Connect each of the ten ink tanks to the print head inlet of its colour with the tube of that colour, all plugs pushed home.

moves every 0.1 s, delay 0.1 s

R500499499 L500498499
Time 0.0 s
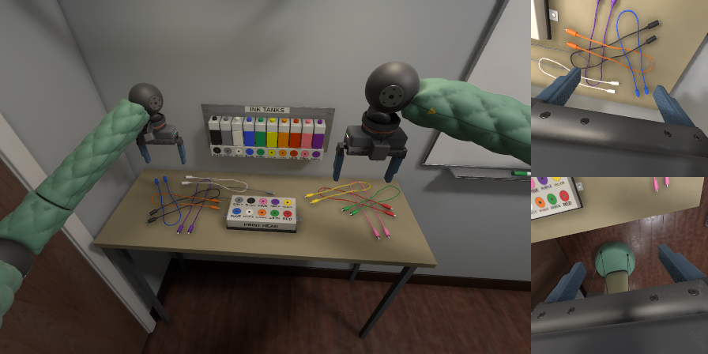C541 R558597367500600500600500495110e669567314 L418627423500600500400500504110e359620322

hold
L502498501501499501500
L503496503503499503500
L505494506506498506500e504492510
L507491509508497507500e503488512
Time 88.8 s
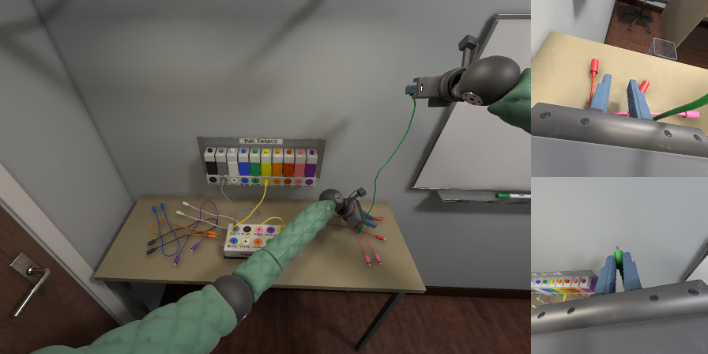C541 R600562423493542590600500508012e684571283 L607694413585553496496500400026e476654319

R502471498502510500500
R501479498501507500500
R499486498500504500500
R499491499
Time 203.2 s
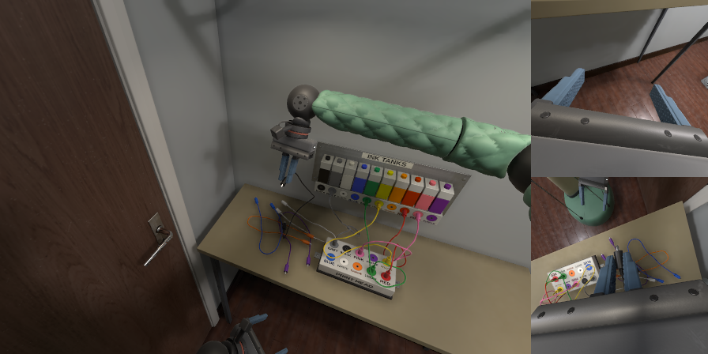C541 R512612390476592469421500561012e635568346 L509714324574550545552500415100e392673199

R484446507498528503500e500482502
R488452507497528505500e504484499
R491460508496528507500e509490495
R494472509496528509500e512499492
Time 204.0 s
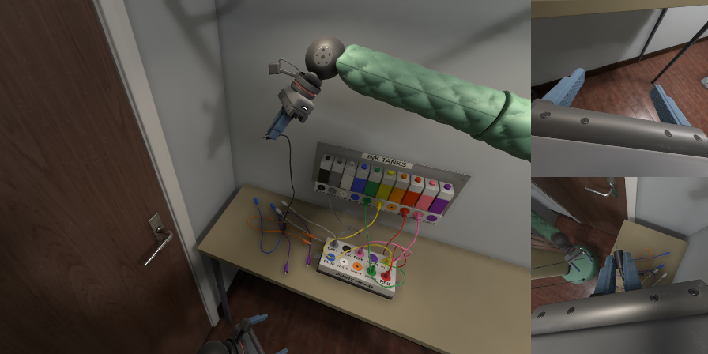C541 R505584398442581496492500600012e645563339 L509715324574550545552500415100e392673199

R501485509501528514500
R502485509503528514500
R503485509504529513500
R504485508506529512500
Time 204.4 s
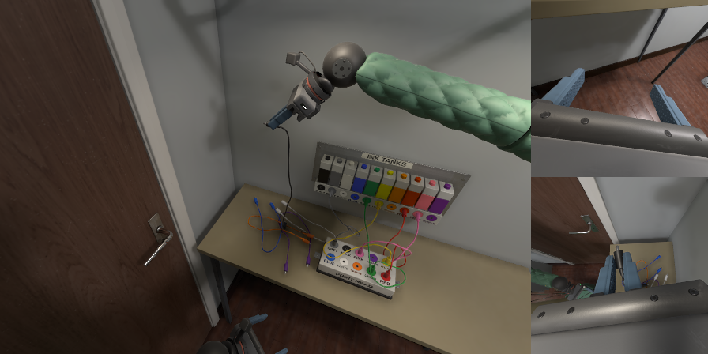C541 R505578403431568525533500594012e654564332 L509714324574550545552500415100e392673199

R505485507507528511500
R506486506507528510500
R507485505508529509500
R507480504508529507500
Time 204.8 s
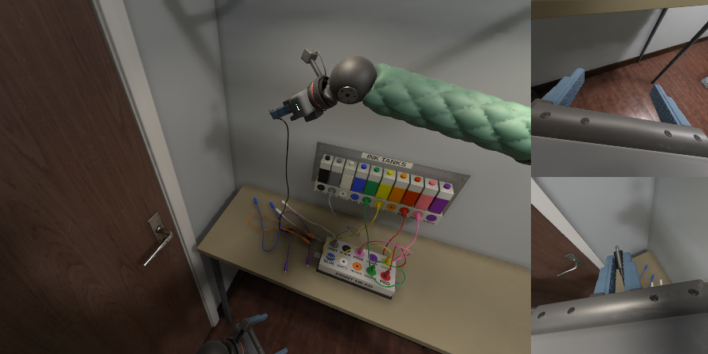C541 R508572407439553558569500573012e656568329 L509714324574550545552500415100e392673199

R507474504507528506500
R506470503506526504500e481500518
R506468502505524502500e477491521
R505471501503520500500e479488520
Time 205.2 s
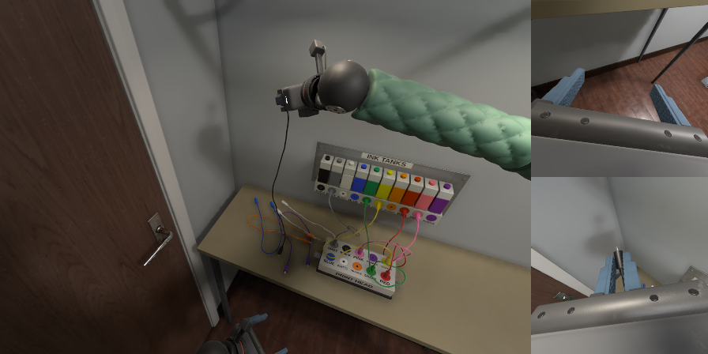C541 R512561408463542583591501541013e649568336 L509714324574550545552500415100e392673199

R504478500501516500500e480490517
R503484499500512500500e485492513
R501489499500508500500
R501494499
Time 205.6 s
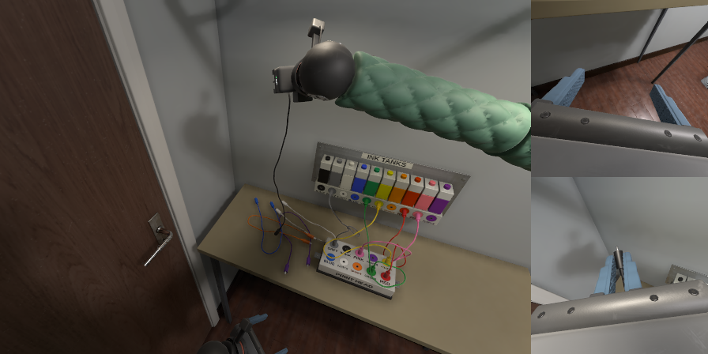C541 R514554409481541589598501521013e643564341 L509715324574550545552500415100e392673199

hold
R500498499
hold
hold
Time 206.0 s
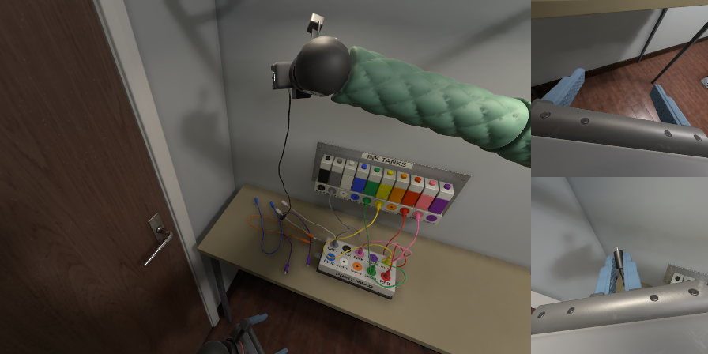C541 R514553409482541590598501519013e643564341 L509715324574550545552500415100e392673199

hold
hold
hold
hold
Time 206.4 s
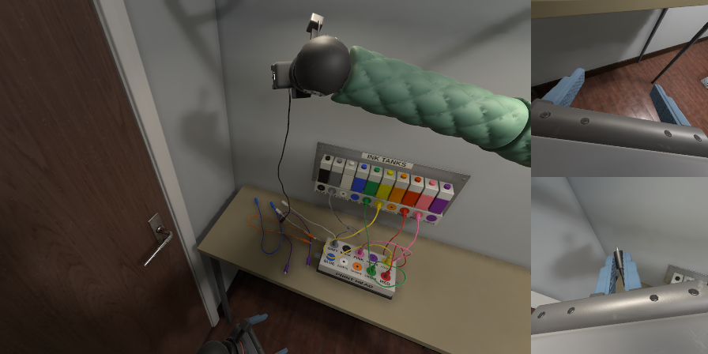C541 R514553409482541590598500519013e643564341 L509715324574550545552500415100e392673199

hold
hold
hold
hold
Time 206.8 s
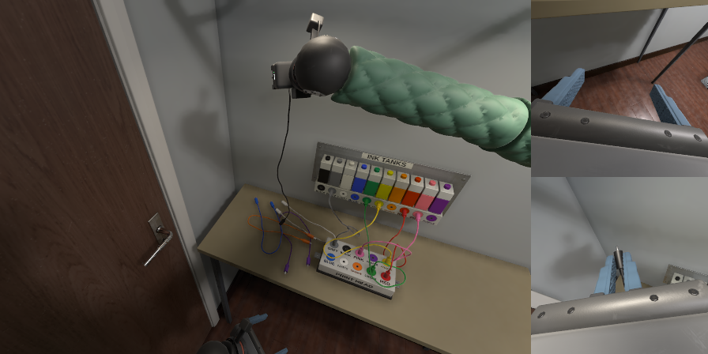C541 R514553409482541590598501519013e643564341 L509715324574550545552500415100e392673199

hold
hold
hold
hold
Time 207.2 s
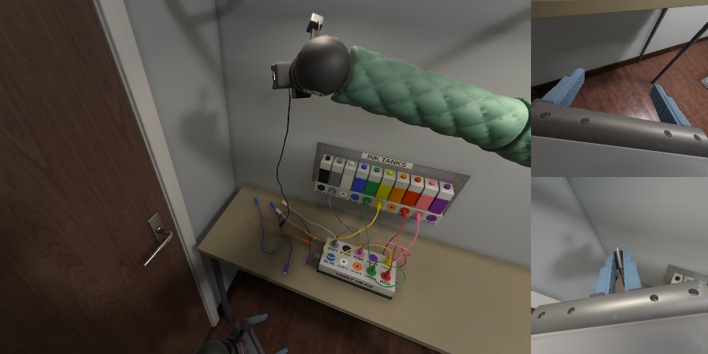C541 R514553409482541590598501519013e643564341 L509715324574550545552500415100e392673199

hold
hold
hold
R490500508499501499500
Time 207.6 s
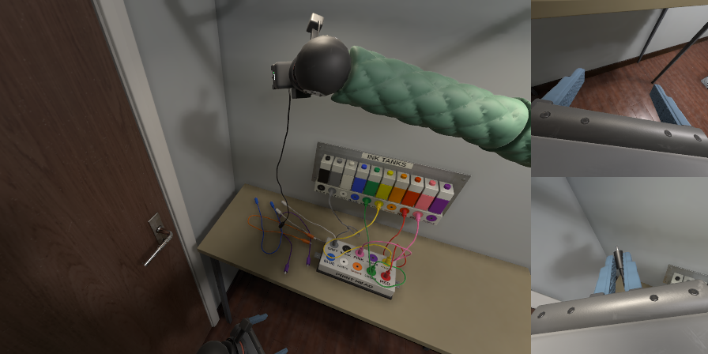C541 R514553409482541590598501519013e643564341 L509715324574550545552500415100e392673199

R481503519497501499500
R472508529492503499500
R468514534488505498500e457496527
R465525536484507497500e449499529
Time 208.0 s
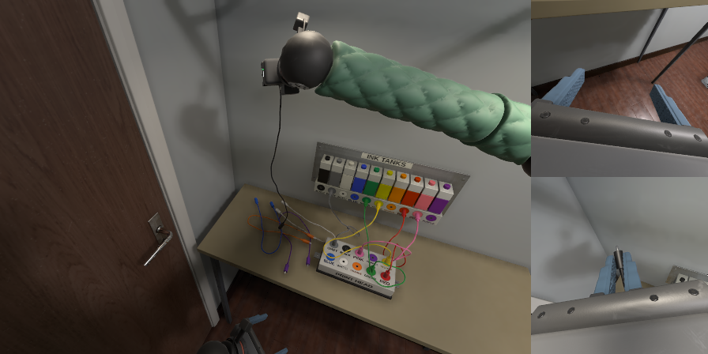C541 R506556419486548586599501516013e629563351 L509715324574550545552500415100e392673200

R470535532483508498500e452507524
R483549520483508499500e465516515
R498557507485507499500e483523505
R512563496486507500500e495530498
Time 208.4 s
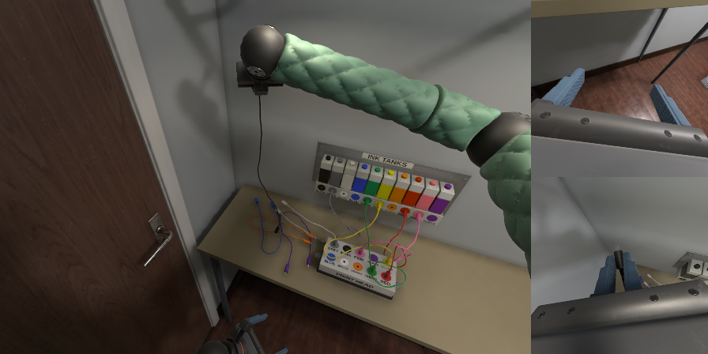C541 R497574430497568573600500505013e616568356 L509714324574550545552500415100e393673198

R520560489488508500500e504533493
R525561485489508500500e511533489
R526559484491508500500e514531487
R528557484494508500500e518530484
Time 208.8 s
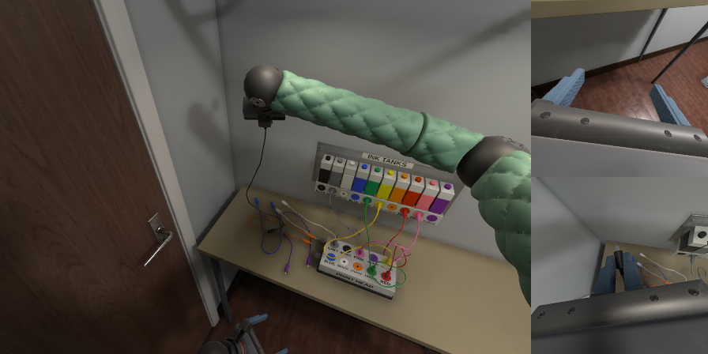C541 R504600426504580560600500494013e619581352 L509714324574550545552500415100e392673199

R530554484498508500500e521530481
R532553484499508500500e523528479
R535552484500508500500e524527477
R537550486500508500500e524525476
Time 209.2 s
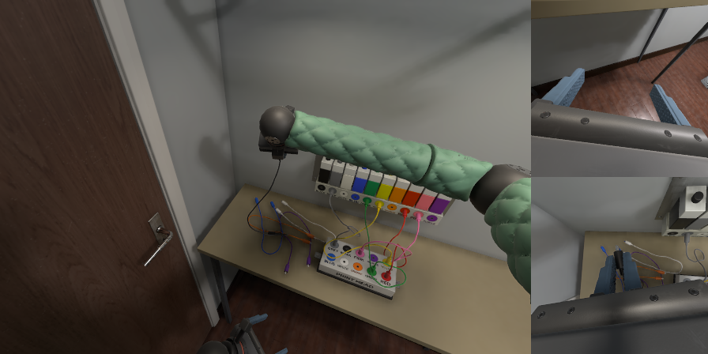C541 R517624420511582556598500482013e630593343 L509714324574550545552500415100e393673199

R539550486500508500500e525523475
R541548490500508500500e525520474
R542546493500507500500e523518474
R540540499500507500500e519514478
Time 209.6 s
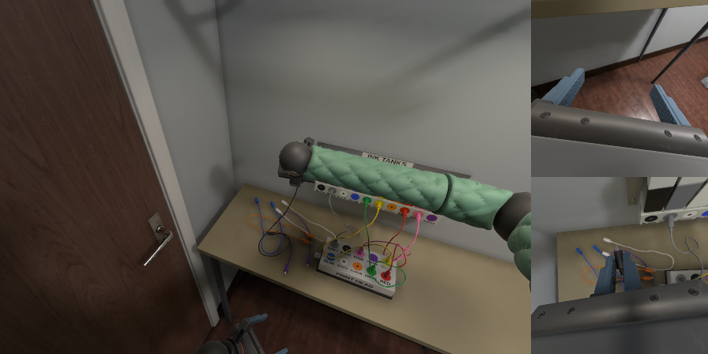C541 R534645416517582555596500470013e640601332 L509714324574550545552500415100e392673199

R535535505500506500500e513511484
R528529511500505500500
R520521515500504500500
R512514514500503500500
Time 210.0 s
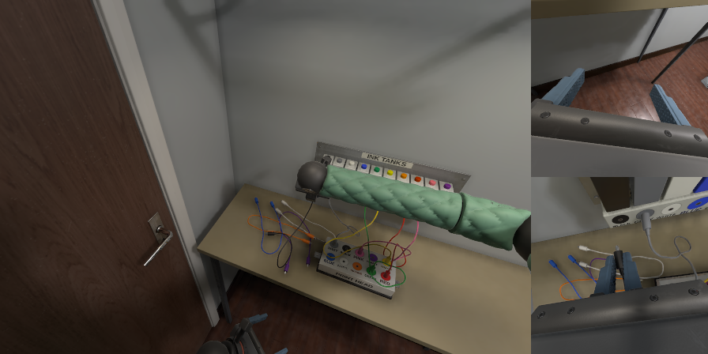C541 R548660419521582553593500463013e644605327 L509714324574550545552500415100e392673199

R506507509500502500500
R501502504
hold
R499497499
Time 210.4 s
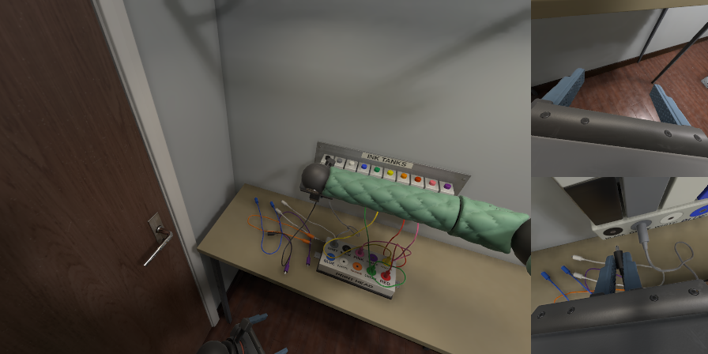C541 R550664423522582552592500460013e644606327 L509714324574550545552500415100e392673199

hold
hold
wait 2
R498499499
hold
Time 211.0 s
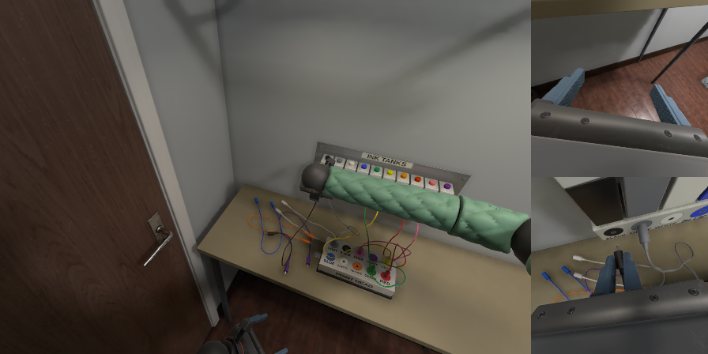C541 R550663423522582552592500460013e644606327 L509714324574550545552500415100e392673199

hold
hold
R501497504501502499500
R503497509502502499500
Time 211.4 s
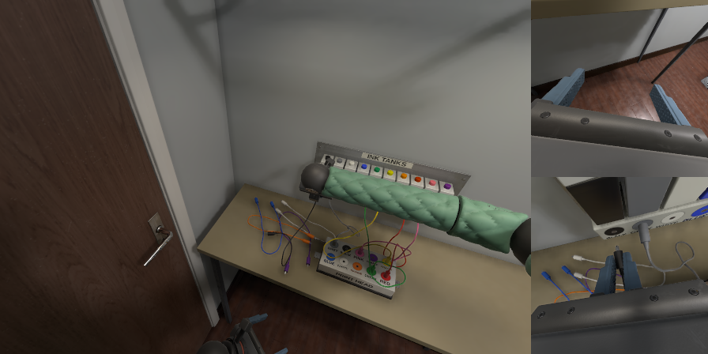C541 R550663424523582552591500459013e643606327 L509714324574550545552500415100e392673199

R503498509
R503498506
R502498505500501500500
R502498505e497497504
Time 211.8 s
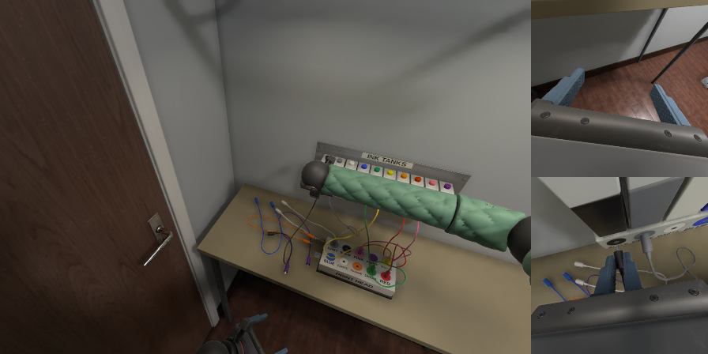C541 R552663427524581553591500458013e643606328 L509714324574550545552500415100e392673199

R503498507501500499500
R505498508502500499500
R504498507503500499500
hold
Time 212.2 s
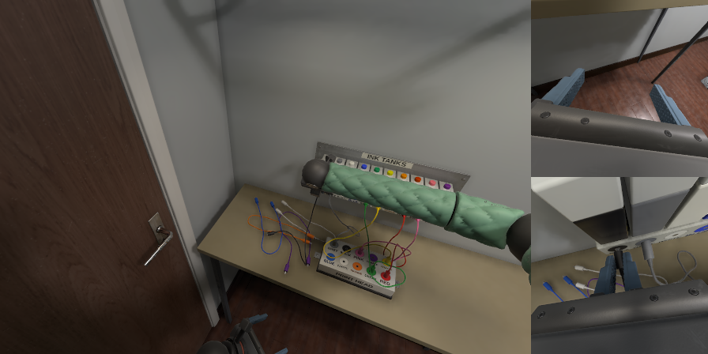C541 R553664429524581553591500458012e643605329 L509714324574550545552500415100e392673200

hold
hold
R503498506
R504498506
hold
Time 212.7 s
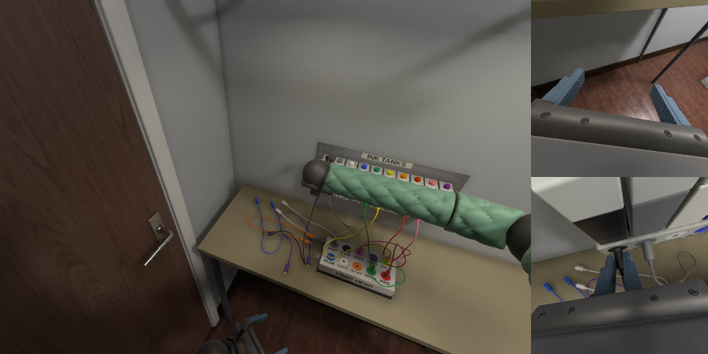C541 R553664430525581554591500458012e643605329 L509714325574550545552500415100e392673200

hold
hold
R502499501501500500500
R501499498500500500500
R500499498
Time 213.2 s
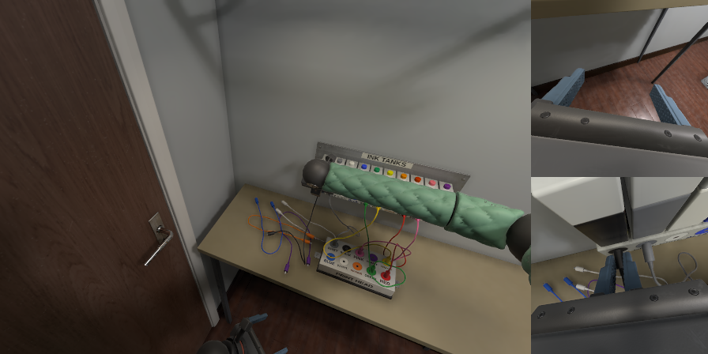C541 R553664430524581554591500459012e643605329 L509715324574550545552500415100e392673200

R500499498499501500510
R500499498499501500507
hold
hold
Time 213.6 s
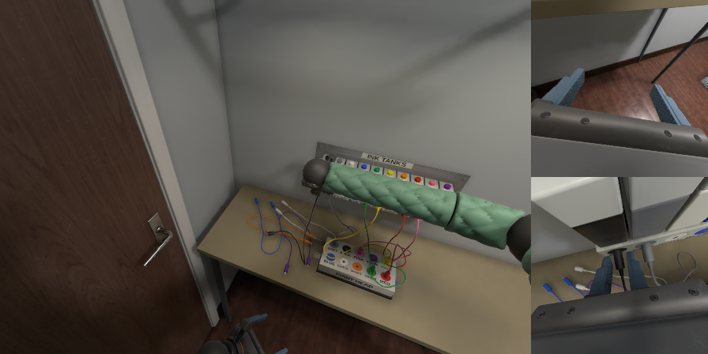C541 R553664429524581553591500458022e642605328 L509714324574550545552500415100e392673199

R498498497
R495498490
R493499483
R492500481e500503499
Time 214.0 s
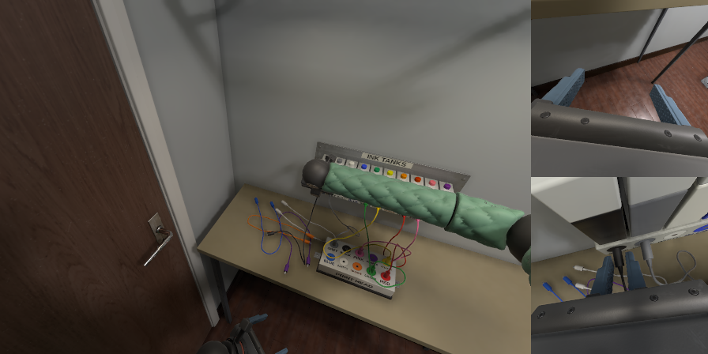C541 R552664427524581553591500458019e643606327 L509714324574550545552500415100e392673199

R492501485e499502500
R494502492
R497503497
hold
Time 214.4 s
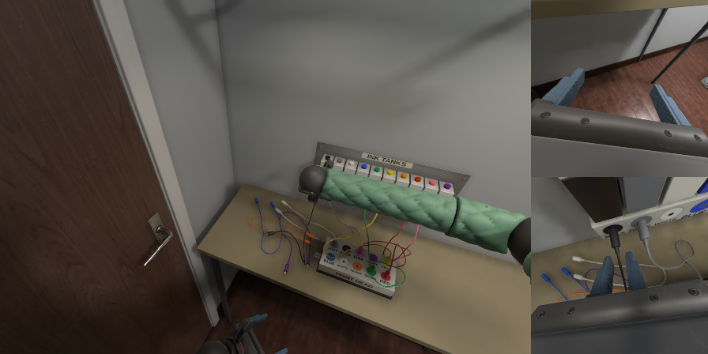C541 R550665422524581553591500458019e643607328 L509714324574550545552500415100e392673199

hold
R499498499500500500490
hold
hold
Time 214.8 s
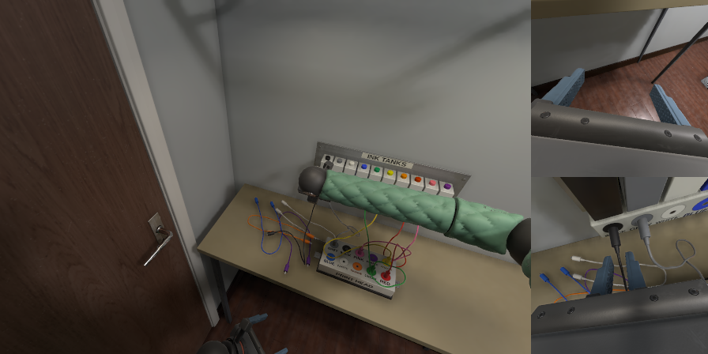C541 R550665422524581553591500458009e643607327 L509714324574550545552500415100e392673199

hold
hold
R501499502
R503499505
R504498509501500500500
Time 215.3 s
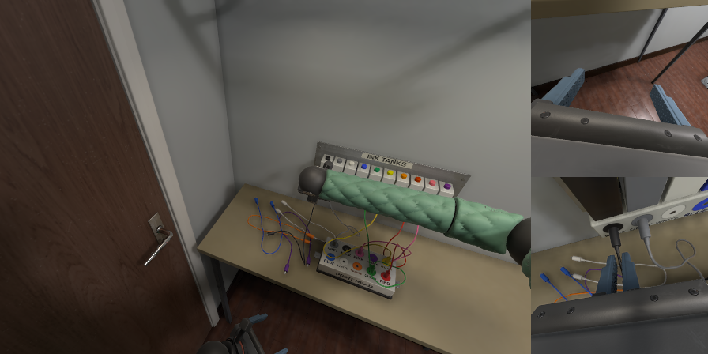C541 R550665423525581553591500458009e643607327 L509714324574550545552500415100e392673199

R506498511502500499500
R505498510503500499500
R507498511503500499500
R507498511
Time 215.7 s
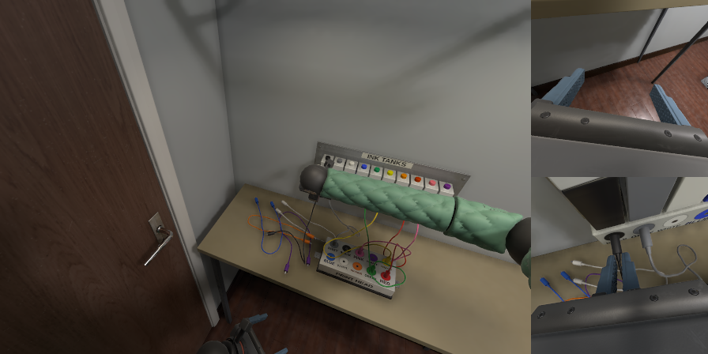C541 R551665426525581554591500458009e643607328 L509714324574550545552500415100e392673200

hold
hold
hold
R506498510
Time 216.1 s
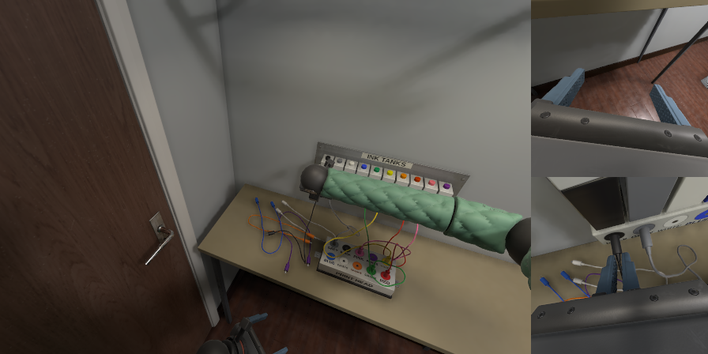C540 R552666427524581553591500459009e643607329 L509714325574550545552500415100e393673201

R503498504501500500500
R501498499500500500500
R501498498e500498501
R501498498501501500517
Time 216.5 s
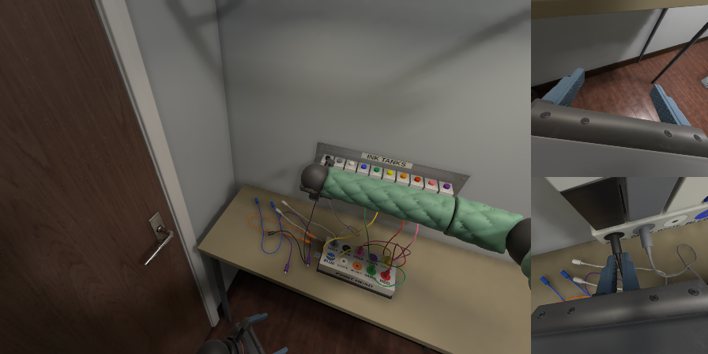C541 R551666425524582552591500459009e643607328 L509715325574550545552500415100e392673200

hold
hold
hold
R498497498
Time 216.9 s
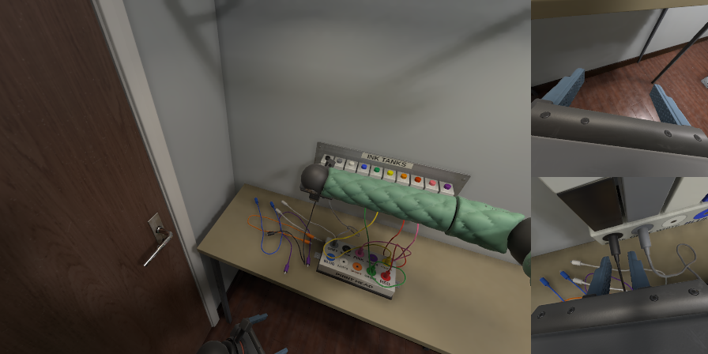C541 R552666425524582553591500458026e643607327 L509714324574550545552500415100e392673199

R496493493
R494488488
R492481486499500500500
R489478486497502501500
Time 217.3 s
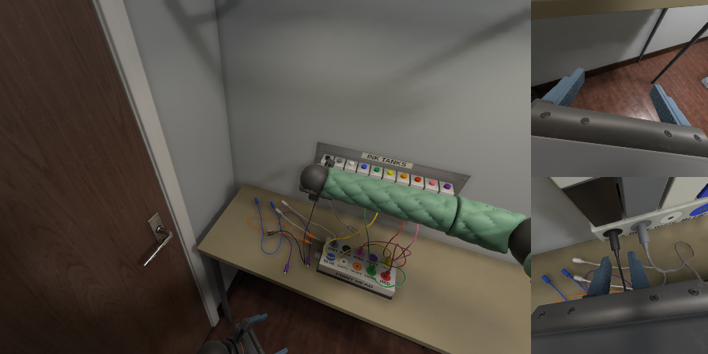C541 R550663422524582553591500458026e644606327 L509714324574550545552500415100e392673199

R483482486492507504500e487498512
R476490486486511507500e479503516
R471500488483513510500e472512515
R469510488482515512500e470519512
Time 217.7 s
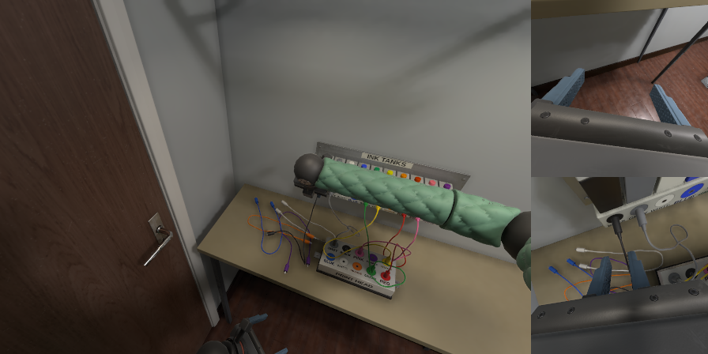C541 R542657417523590538585500448026e636607332 L509714324574550545552500415100e392673199

R470517489482515514500e471522508
R473519491483515515500
R475522491483516516500
R477524492485515516500
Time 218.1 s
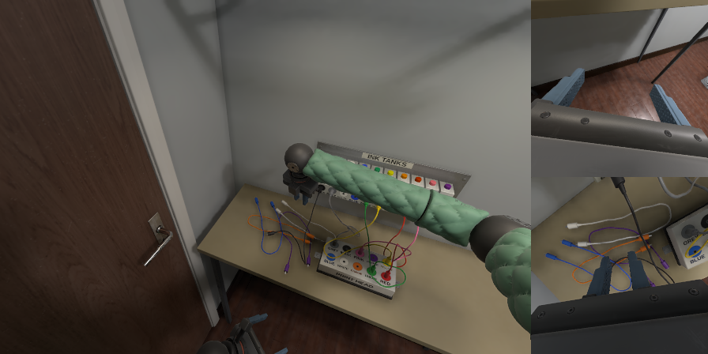C541 R530664412508599509572500430026e627617333 L509714324574550545552500415100e393673199

R478526493486515518500
R480525495487515518500
R482525495488515519500
R483526496489515519500
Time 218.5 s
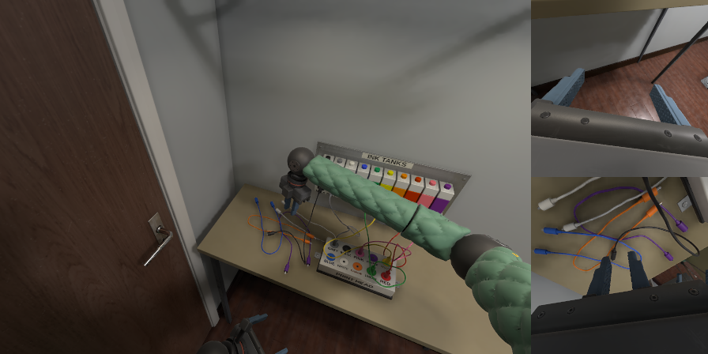C541 R521676410482598488554500416026e621630327 L509714324574550545552500415100e392673199

R485524496491514518500
R486521497492513517500e492524482
R490517498494511515500e495520484
R493514498496509512500
